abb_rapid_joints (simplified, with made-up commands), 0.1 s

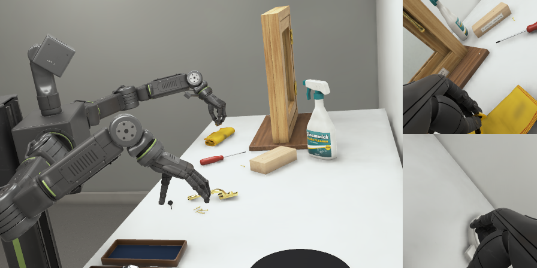R joints 122 98 -96 111 -96 80 -163, 419 -480 1033, 0 0 -100, 100 -9 0, 81, tips 13 -10 103, 18 89 104, 3 90 105, -11 90 102, -24 88 86. L joints 87 64 -80 62 110 -67 -43, 592 443 938, 0 0 -100, -80 60 0, 0, tips 13 -32 104, 21 -42 105, 6 -44 105, -8 -36 47, -18 -35 43. Torso joints 631. Camera 435 -1454 1464, 4 96 -29, 99 -8 -13
T_ROB_R: MoveAbsJ [122.1,98.4,-95.8,110.6,-96.0,80.3,-162.9], v10, fine, tool0;
T_ROB_R: g_MoveTo 80.6;
T_ROB_R: Set_thumb [12.6,-10.4,103.3];
T_ROB_R: Set_index [17.7,89.0,104.3];
T_ROB_R: Set_middle [3.3,89.6,105.3];
T_ROB_R: Set_ring [-10.5,89.9,102.2];
T_ROB_R: Set_little [-23.7,87.8,85.8];
T_ROB_L: MoveAbsJ [87.3,63.9,-80.5,62.3,109.9,-67.0,-42.9], v10, fine, tool0;
T_ROB_L: g_MoveTo 0.0;
T_ROB_L: Set_thumb [13.0,-32.0,103.8];
T_ROB_L: Set_index [20.7,-41.9,105.3];
T_ROB_L: Set_middle [5.7,-44.0,105.0];
T_ROB_L: Set_ring [-8.1,-35.9,47.1];
T_ROB_L: Set_little [-18.2,-34.7,43.2];
Set_torso [631.3];

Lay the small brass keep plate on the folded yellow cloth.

T_ROB_L: MoveAbsJ [86.2,63.9,-80.5,62.3,110.2,-66.0,-43.5], v50, fine, tool0;
T_ROB_L: Set_thumb [14.8,-46.5,98.0];
T_ROB_L: Set_index [18.1,-35.0,102.5];
T_ROB_L: Set_middle [4.4,-37.9,101.6];
T_ROB_L: Set_ring [-8.2,-35.2,47.7];
T_ROB_L: Set_little [-17.9,-34.6,43.7];
